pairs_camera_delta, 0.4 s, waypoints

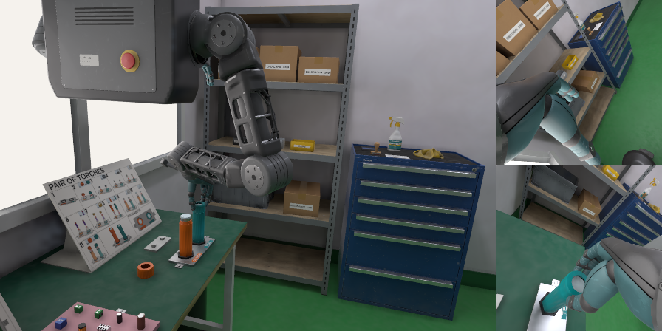R -177 140 1174, -6 97 23, 53 -17 83, 40, tips 16 19 124, 24 73 125, 6 73 125, -10 43 56. L -216 -377 1482, -5 97 23, -77 11 -63, 96, tips 15 12 123, 21 -106 124, 4 -106 125, -13 -107 122. Base. Camera 563, 4 -97 -22

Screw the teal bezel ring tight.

R: position x=-1 y=+0 z=-1 rotation rx=-1.5 ry=+27.0 rz=+5.7 grip=-15 thumb thumb_x=+4 thumb_y=+36 thumb_z=-12 index index_x=-2 index_y=-19 index_z=-5 middle middle_x=+0 middle_y=-18 middle_z=-6 ring ring_x=+0 ring_y=+0 ring_z=+0 | L: position x=+0 y=+0 z=+0 rotation rx=+0.1 ry=+0.0 rz=+0.0 | base forward=+0 left=+0 turn_left=+0.0
